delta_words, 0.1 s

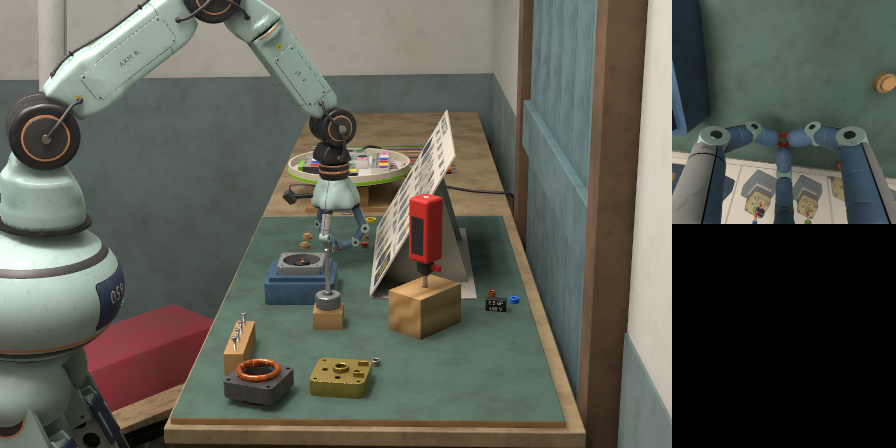R -13 650 1941, 1 100 1, 40 -1 92, 12, tips 0 -14 132, 11 7 132, -12 7 133. Base. Camera 693, -1 29 96, 100 2 0

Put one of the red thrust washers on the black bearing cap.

R left 17 up 27 near 40 tipaway 0 close 12t500503498i497498498m505497497
